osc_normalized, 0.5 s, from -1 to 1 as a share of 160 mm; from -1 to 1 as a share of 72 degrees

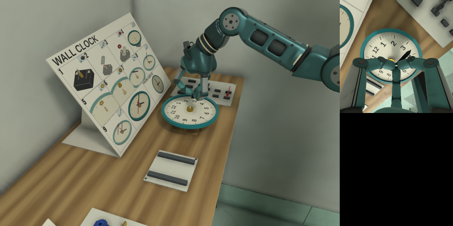R 412 353 948, 7 6 -100, -41 -91 -9, 7, tips 0 -12 136, 10 6 137, -11 6 137. Base. Camera -207 576 1354, 79 -19 -58, -24 -97 -2

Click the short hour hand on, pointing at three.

[-0.071, 0.079, -0.096, -0.038, 0.038, -0.001, 1.00, 0.000, 0.000, 0.000, 0.000, 0.000, 0.000, 0.000, 0.000, 0.000, 0.000, 0.000, 0.000]
